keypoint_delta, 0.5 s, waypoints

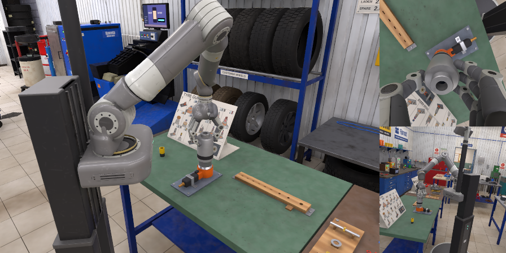R 57 549 1106, -1 100 -2, -98 -1 -18, 68, tips 0 -49 175, 30 32 178, 0 43 178, -30 31 178. Base. Camera 752, -1 40 91, 100 2 0

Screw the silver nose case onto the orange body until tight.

R500507498486499501515500507t500525495i500486497m500485498r500487497 B500500500
